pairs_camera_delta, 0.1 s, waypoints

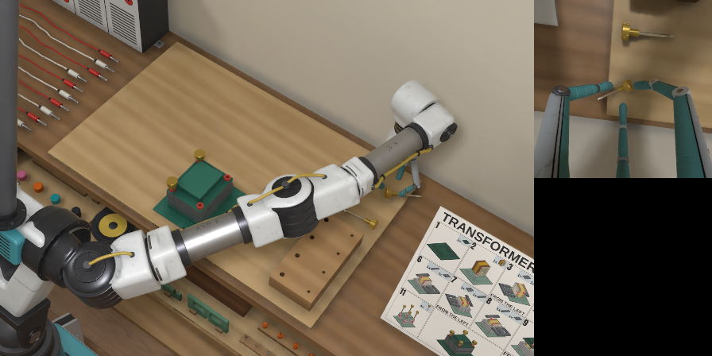R 303 16 1853, -1 59 81, -53 -69 50, 42, tips 0 -27 199, 24 14 199, -24 14 199. Base. Camera 2343, 6 -59 -80

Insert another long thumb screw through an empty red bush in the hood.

position x=-6 y=+15 z=+28 rotation rx=+0.0 ry=-0.3 rz=-0.6 grip=+1 thumb thumb_x=+0 thumb_y=+0 thumb_z=+0 index index_x=+0 index_y=+0 index_z=+0 middle middle_x=+0 middle_y=+0 middle_z=-1 | base forward=+0 left=-1 turn_left=+0.0
